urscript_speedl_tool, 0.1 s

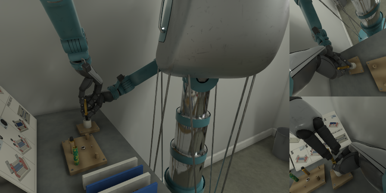R -210 296 616, -13 45 -88, -99 0 14, 0, tips 15 36 124, 17 57 125, 7 45 62. L -207 238 611, -35 93 -6, -53 -25 -81, 18, tips 15 -30 124, 24 -63 125, 6 -63 125. Base. Camera 1157, 1 33 94, 100 -3 0

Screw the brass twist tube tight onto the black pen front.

speedl(in_tool([0.000, 0.000, 0.000, 0.00, 0.00, 0.00]), a=5) # right
rq_move(255) # right
set_thumb([0.000, 0.000, 0.000]) # right
set_index([0.000, 0.000, 0.000]) # right
set_middle([0.000, 0.000, 0.000]) # right
speedl(in_tool([0.001, -0.003, -0.004, -0.36, 0.32, -1.28]), a=5) # left
rq_move(210) # left
set_thumb([0.000, 0.000, 0.000]) # left
set_index([0.000, 0.000, 0.000]) # left
set_middle([0.000, 0.000, 0.000]) # left
set_base([0.000, 0.000, 0.00])
